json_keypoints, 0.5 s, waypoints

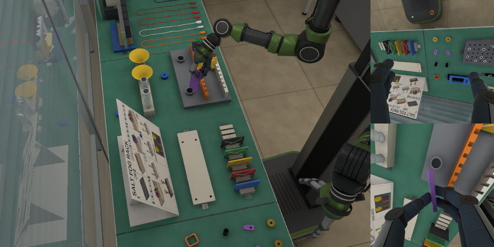R 453 -388 185, 19 6 -98, -94 -29 -20, 0, tips 0 -8 144, 12 9 146, -12 9 146. L 366 339 371, 11 -26 -96, 24 94 -23, 126, tips 0 75 145, 12 -74 147, -12 -74 147. Base. Camera 807 560 1299, -17 -54 -83, -95 30 0
{"right": {"points": [429.1, -394.9, 302.8, 461.9, -384.8, 187.4, 443.2, -390.5, 183.3], "thumb": [0.0, -7.5, 144.0], "index": [11.5, 8.9, 146.2], "middle": [-11.5, 8.8, 146.4]}, "left": {"points": [353.8, 370.4, 486.6, 384.0, 407.6, 354.5, 348.7, 270.0, 388.5], "thumb": [0.0, 75.2, 145.4], "index": [11.5, -74.1, 146.5], "middle": [-11.5, -74.1, 146.5]}, "base": [0.0, 0.0, 0.000]}

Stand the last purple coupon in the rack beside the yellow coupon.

{"right": {"points": [362.9, -450.7, 294.4, 423.9, -410.2, 198.8, 406.0, -404.5, 191.9], "thumb": [0.0, 19.2, 127.2], "index": [11.5, -14.6, 132.9], "middle": [-11.5, -15.5, 133.1]}, "left": {"points": [353.5, 370.5, 486.6, 383.8, 407.7, 354.5, 348.5, 270.1, 388.5]}, "base": [0.6, -0.6, 0.000]}
